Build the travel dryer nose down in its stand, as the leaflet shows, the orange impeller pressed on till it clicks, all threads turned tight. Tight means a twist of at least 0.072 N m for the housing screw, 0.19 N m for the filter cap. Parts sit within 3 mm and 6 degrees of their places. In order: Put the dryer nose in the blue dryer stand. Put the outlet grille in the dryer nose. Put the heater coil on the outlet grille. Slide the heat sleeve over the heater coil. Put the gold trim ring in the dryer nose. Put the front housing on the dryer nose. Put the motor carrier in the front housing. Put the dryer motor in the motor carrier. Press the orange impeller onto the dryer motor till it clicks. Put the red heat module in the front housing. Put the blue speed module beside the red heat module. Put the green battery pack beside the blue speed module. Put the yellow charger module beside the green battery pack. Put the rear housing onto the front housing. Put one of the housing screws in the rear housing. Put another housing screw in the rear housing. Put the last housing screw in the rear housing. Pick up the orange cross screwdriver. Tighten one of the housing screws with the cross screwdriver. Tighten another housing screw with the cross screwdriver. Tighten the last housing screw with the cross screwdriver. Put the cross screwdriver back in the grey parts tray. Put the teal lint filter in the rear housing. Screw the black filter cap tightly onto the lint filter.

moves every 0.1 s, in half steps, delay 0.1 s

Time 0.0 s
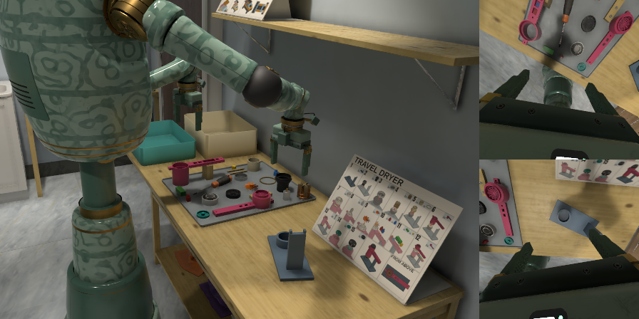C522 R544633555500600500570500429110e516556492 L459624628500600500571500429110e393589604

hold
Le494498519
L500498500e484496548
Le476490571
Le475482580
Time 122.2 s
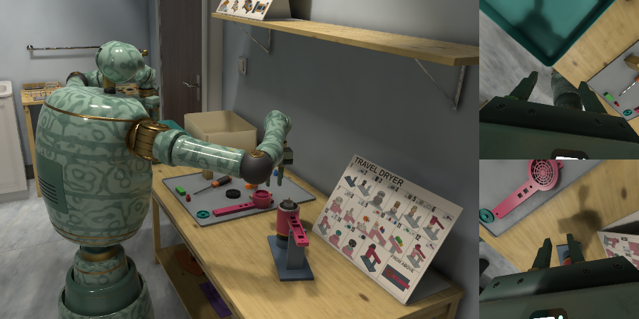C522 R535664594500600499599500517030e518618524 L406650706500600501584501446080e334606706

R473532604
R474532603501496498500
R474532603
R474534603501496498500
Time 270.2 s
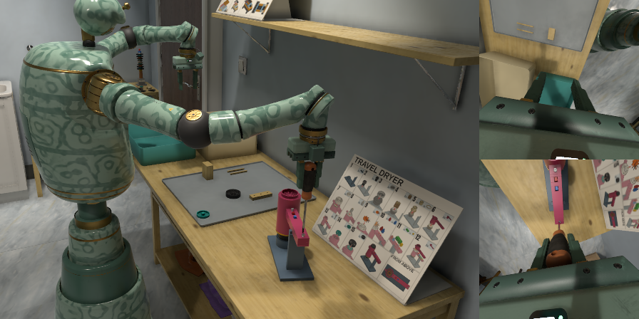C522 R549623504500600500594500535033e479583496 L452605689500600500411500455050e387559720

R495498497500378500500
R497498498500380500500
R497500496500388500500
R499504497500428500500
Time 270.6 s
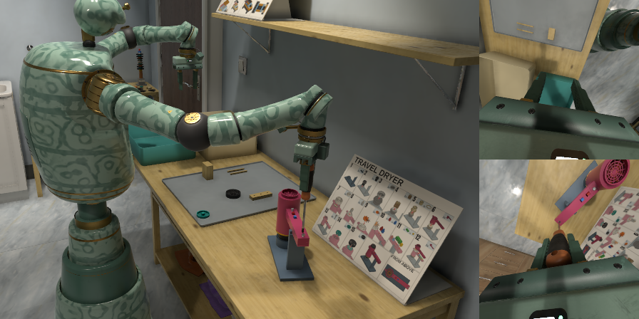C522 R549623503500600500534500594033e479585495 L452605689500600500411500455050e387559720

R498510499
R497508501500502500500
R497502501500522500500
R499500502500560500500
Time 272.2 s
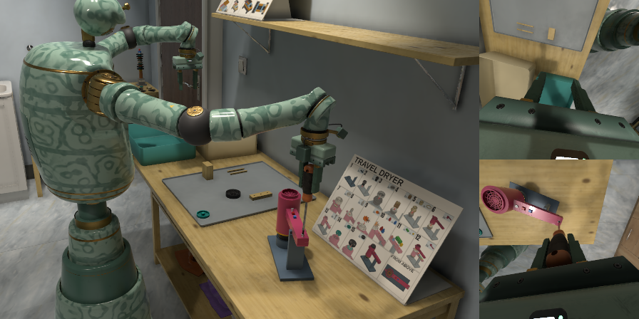C522 R551624503500600500546500411033e480581496 L452605689500600500411500455050e387559720

R499498497501620498500
R499498497500618500500
R499498497500618500500
R497498496500618500500
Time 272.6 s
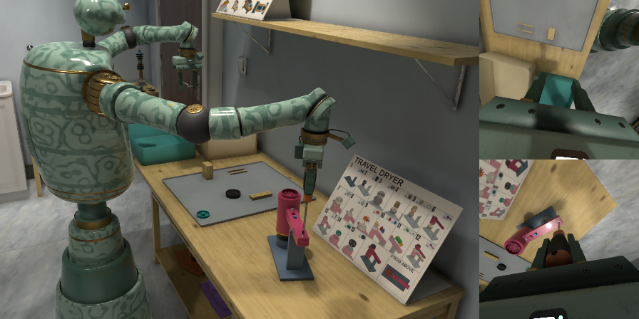C522 R551624502500600500473500404033e480580496 L452605689500600500411500455050e387559720

R495498497501618498500
R495498497501618498500e494488490
R495498497500618500500
R497498498500618500500
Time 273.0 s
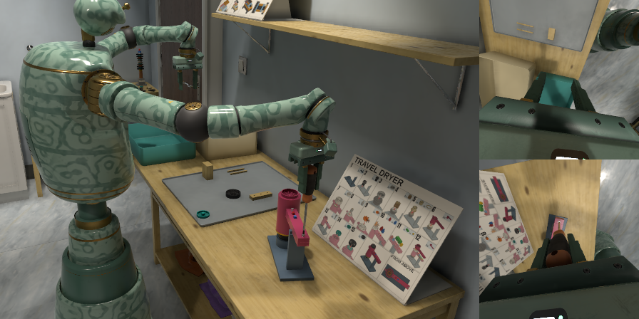C522 R550624501500600500406500467033e479578494 L452605689500600500411500455050e387559720

R496498500500612500500
R497498501500570500500
R498498499500528500500
hold
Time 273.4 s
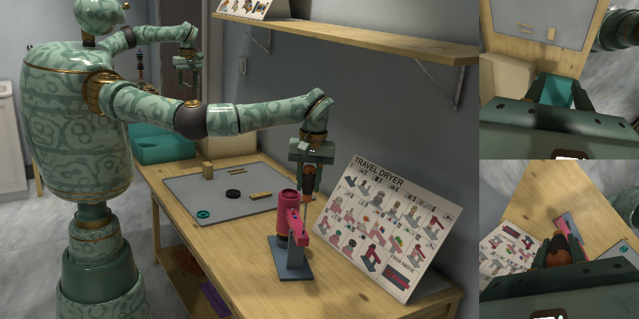C522 R550624501500600500402500519033e478577493 L452605689500600500411500455050e387559720

hold
R498494499498502499500
R498490499500496500500
R500490500500454500500
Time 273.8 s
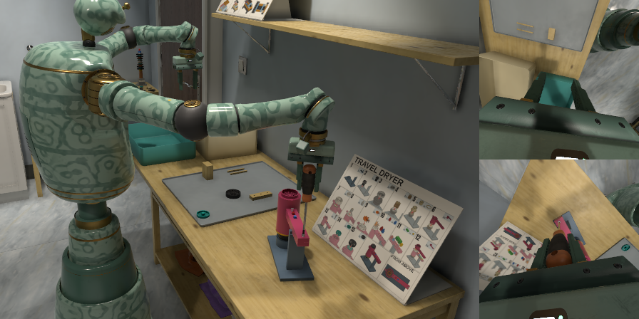C522 R549624501500600500402500519033e478577493 L452605689500600500411500455050e387559720

R502494501500408500500
R503500502500384500500
R503500502500380500500
R503498502500378500500
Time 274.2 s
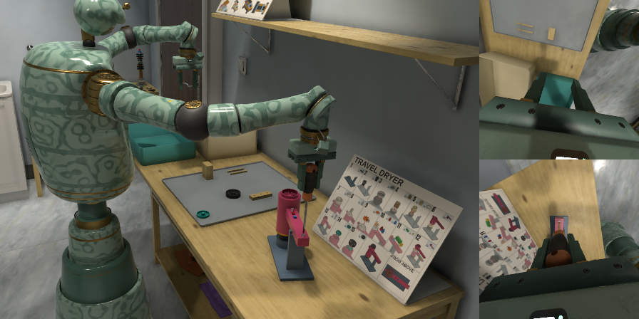C522 R550623502500600500410500457033e479578494 L452605689500600500411500455050e387559720

R502498501500380500500
R501498503500380500500
R500498504500378500500
R500498504500378500500e501502503
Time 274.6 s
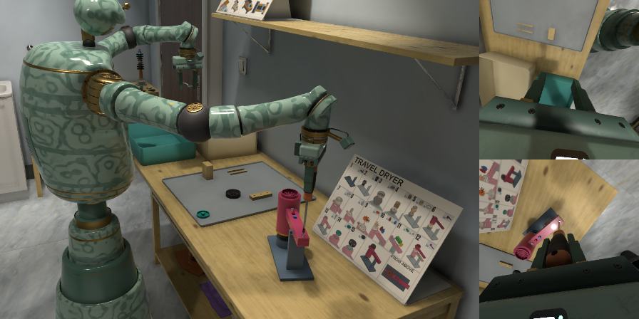C522 R551623502500600500486500401033e480580496 L452605689500600500411500455050e387559720

R500500504500380500500
R498498503500380500500
R496498503500380500500
R496498503500380500500
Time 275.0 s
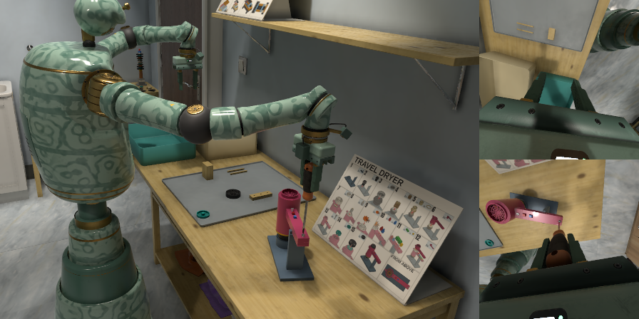C522 R551623503499600500566500425033e480581496 L452605689500600500411500455050e387559720

R496500503500378500500
R495500502500378500500
R495498502501378498500
R495498502501380498500
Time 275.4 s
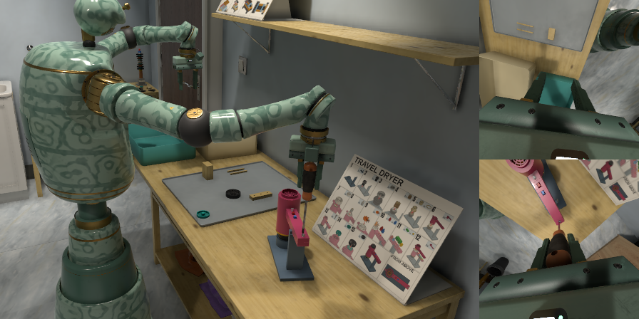C522 R550623503499600500600501493033e480582496 L452605689500600500411500455050e387559720

R494498499500380500500
R494500499500380500500
R497498498500380500500
R497498496500380500500e497502498
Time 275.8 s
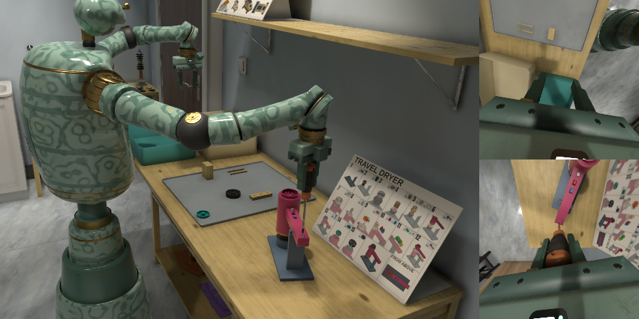C522 R549623503500600500562500579033e479585496 L452605689500600500411500455050e387559720

R496500495498388499500
R497504498501428498500
R498508499
R500506500500504500500
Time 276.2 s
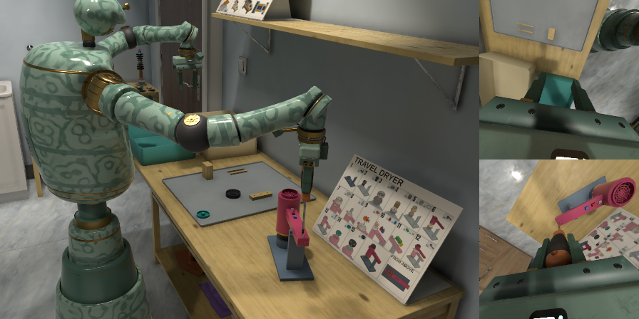C522 R549624503500600500513500599033e479586495 L452605689500600500411500455050e387559720

R499504502500522500500
R499500502500558500500
R501500503500596500500
R503500504502614501500
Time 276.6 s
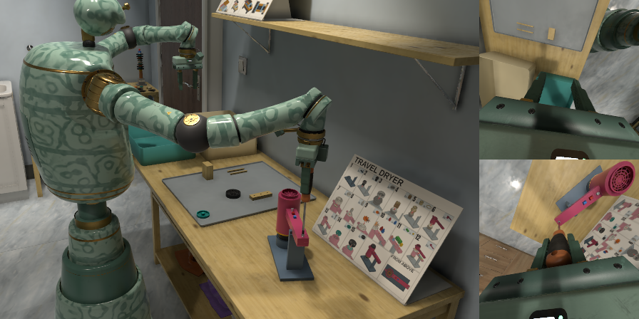C522 R549624503501600500541500591033e478586495 L452605689500600500411500455050e387559720

R503500502502618501500
R503500502500620500500
R502500501500620500500
R502500501500618500500
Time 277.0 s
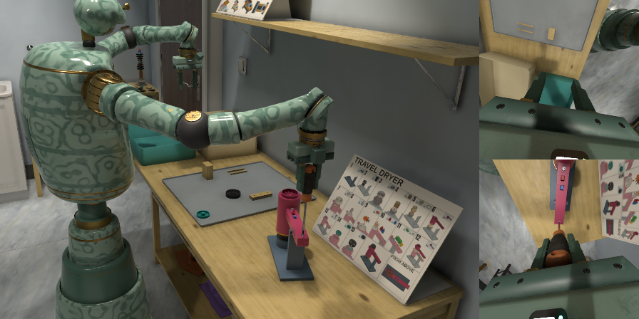C522 R550625503500600499596500529033e479584495 L452605689500600500411500455050e387559720

R503500499502618501500
R504500497502618501500
R504500497500618500500
R501500498500620500500
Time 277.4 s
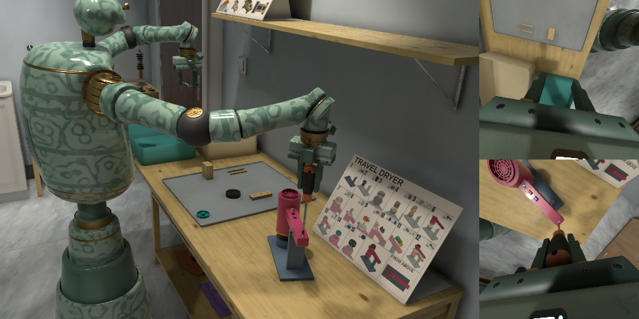C522 R550625503500600500585500447033e480582496 L452605689500600500411500455050e387559720

R501500498500618500500
R500500496501618498500
R500500496501620498500
R500500496501620498500
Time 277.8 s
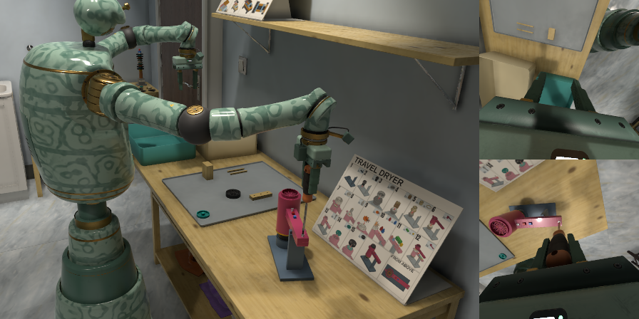C522 R551625502500600500504500400033e480581496 L452605689500600500411500455050e387559720

R500500496501618498500
R497500496501618498500
R497500496500618500500
R497500498500618500500
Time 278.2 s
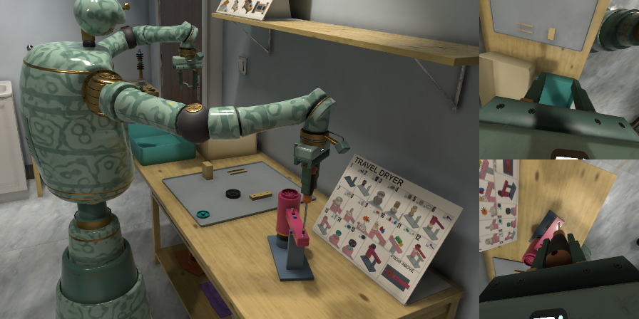C522 R550625502500600500428500431033e479579495 L452605689500600500411500455050e387559720

R497500498500618500500
R496500500501618498500
R496500500501612498500
R498500499500572500500
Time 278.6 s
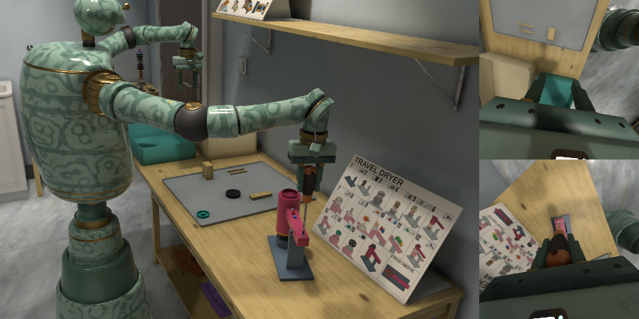C522 R550625501500600500400500498033e479579494 L452605689500600500411500455050e387559720

R500500500500528500500
hold
hold
R498494499
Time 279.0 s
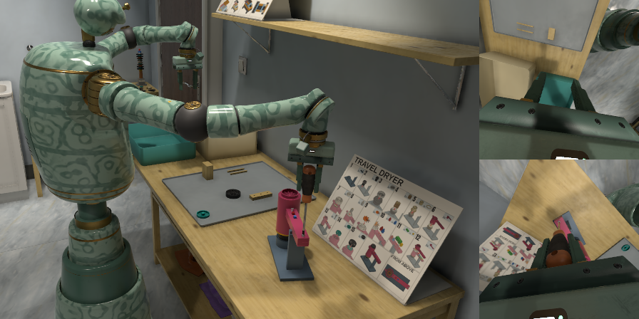C522 R549625502500600500402500520033e478578494 L452605689500600500411500455050e387559720

R498490499500494500500
R501490498500454500500
R503494499500410500500e506494506
R503498502500386500500
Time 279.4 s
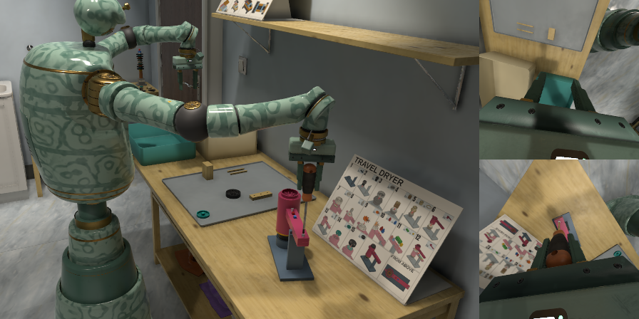C522 R550623501500600500400500498033e478578494 L452605689500600500411500455050e387559720

R503498502500380500500
R502500501500378500500
R502498501500378500500
R501498503500380500500
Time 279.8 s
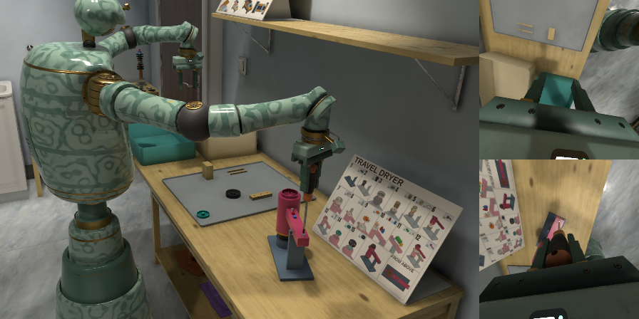C522 R550624502500600500436500423033e479578495 L452605689500600500411500455050e387559720

R500498504500380500500
R500500504500380500500
R500498504500378500500
R498498503500380500500
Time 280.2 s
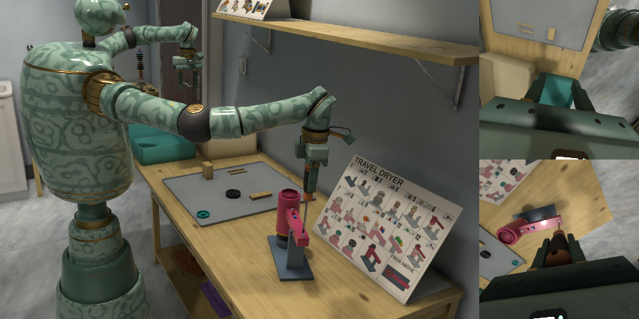C522 R551623502499600500518500402033e480580496 L452605689500600500411500455050e387559720

R496498503500380500500
R496500503500380500500
R495500504501380498500
R494500503501378498500
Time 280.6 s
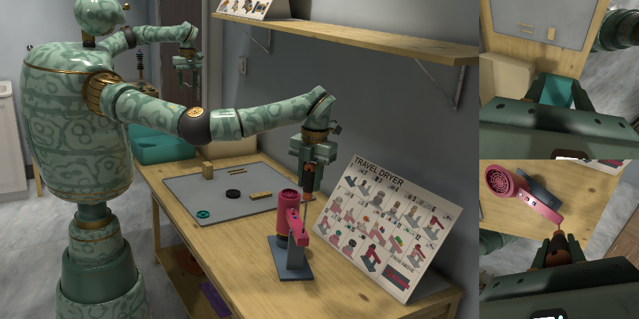C522 R550623503499600500587501450033e480582497 L452605689500600500411500455050e387559720

R495498502500378500500
R496498500498380499500
R496498500498380499500
R495498497500380500500
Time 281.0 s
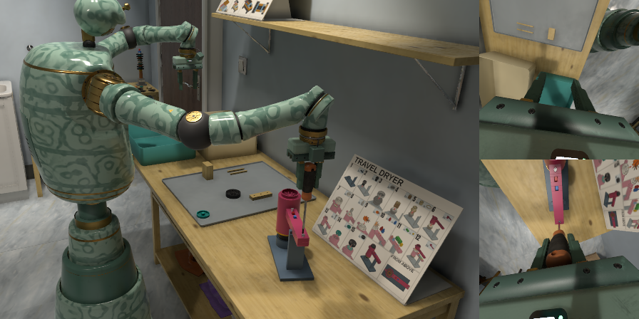C522 R549623504500600499589500545033e479585496 L452605689500600500411500455050e387559720

R495498497500380500500e497502496
R496500495500380500500
R496500495500386500500
R498504499500426500500
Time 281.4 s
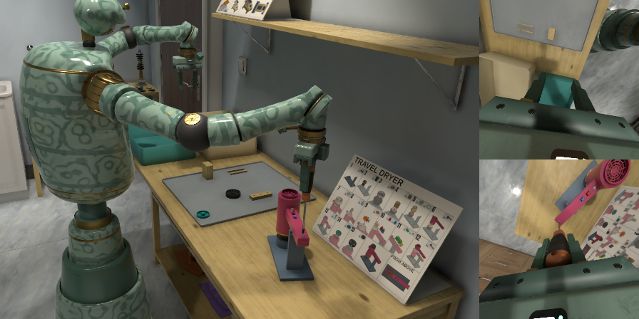C522 R549624503500600500525500597033e479586495 L452605689500600500411500455050e387559720

R500508500
R500508500500504500500
R498502499500522500500
R499502502500560500500
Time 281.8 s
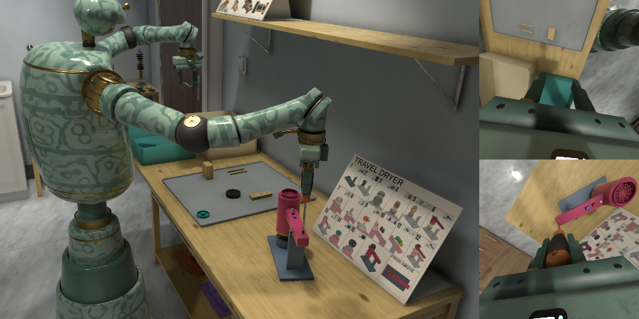C522 R549625503500600500517500599033e479586495 L452605689500600500411500455050e387559720

R501502503500596500500
R503500504500614500500
R503500502502620501500
R503502502502622501500
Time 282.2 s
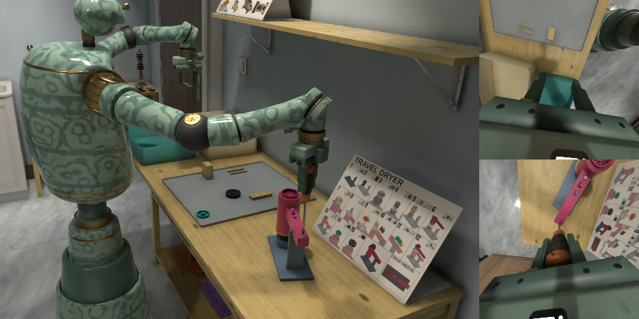C522 R549625503500600499574500567033e479585495 L452605689500600500411500455050e387559720

R502502501500620500500
R502502501500618500500
R503502499502618501500
R504502497502618501500
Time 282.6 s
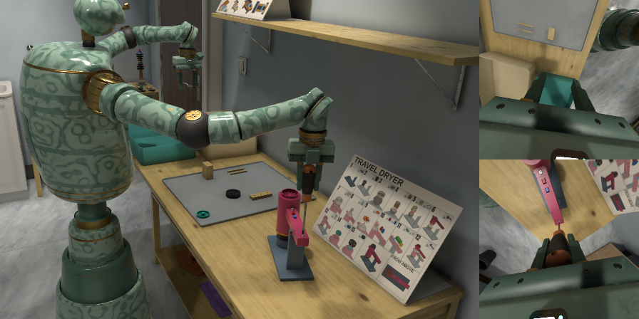C522 R550625503500600500597500476033e479583496 L452605689500600500411500455050e387559720

R504502497502618501500
R502502497500620500500
R502502497500618500500
R500502496500618500500
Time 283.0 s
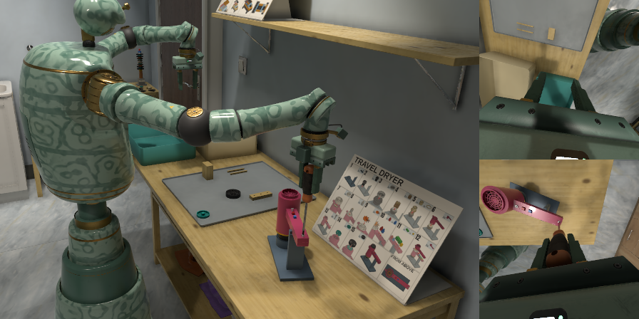C522 R551625503500600499555500416033e480582496 L452605689500600500411500455050e387559720

R500502496500618500500
R500502496501620498500
R498502495501618498500
R497502496501618498500
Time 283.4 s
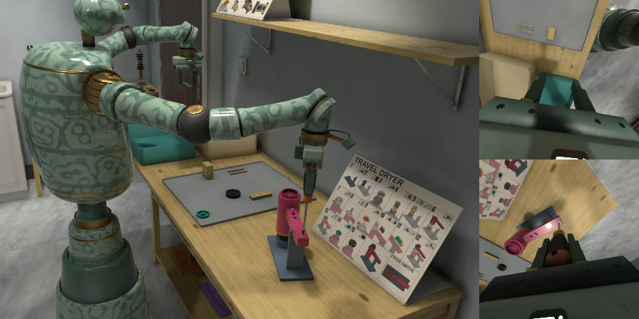C522 R551625502500600500473500404033e480581496 L452605689500600500411500455050e387559720

R497502496500620500500
R497502496500620500500
R497502498500618500500
R497502498501618498500
